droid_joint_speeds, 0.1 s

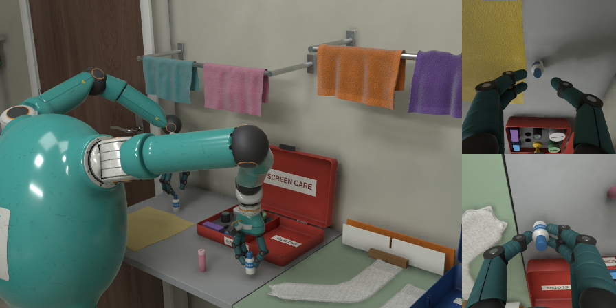R joints 87 93 -106 123 83 -54 -42, 336 -375 56, 1 0 -100, 0 100 0, 17, tips 0 -17 145, 12 19 147, -12 16 146. L joints 113 39 -123 79 -58 52 45, 536 141 89, 1 0 -100, 100 0 1, 38, tips 0 28 146, 12 -27 147, -12 -27 147. Torso joints 476. Base. Camera -788 -1342 846, 70 64 -31, 67 -74 -4

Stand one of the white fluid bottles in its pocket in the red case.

[0.26, 0.02, 0.22, 0.03, 0.35, -0.40, -0.04, 0.98, 0.000, 0.000, 0.000, 0.000, 0.000, 0.000, 0.000, 0.000, 0.000, -0.01, -0.01, 0.01, -0.03, 0.01, 0.01, -0.02, 0.70, 0.000, 0.000, 0.000, 0.000, 0.000, 0.000, 0.000, 0.000, 0.000, 0.000, 0.000, 0.000, 0.00]
